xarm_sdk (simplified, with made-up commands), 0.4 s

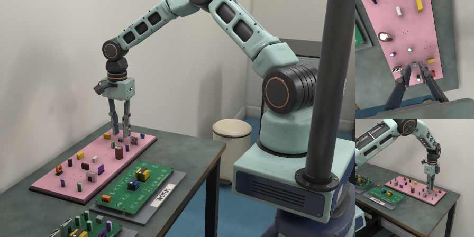R 616 -57 44, 0 0 -100, 99 14 0, 28. Base. Camera -236 931 630, 49 -78 -39, -85 -53 0
arm.set_servo_cartesian([615.6, -57.1, 44.5, 180.0, 0.1, 98.2])
arm.set_gripper_position(170)
base.move(0.0, 0.0, 0.0)

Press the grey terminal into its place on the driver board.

arm.set_servo_cartesian([614.9, -55.9, 42.3, 179.7, 0.3, 98.2])
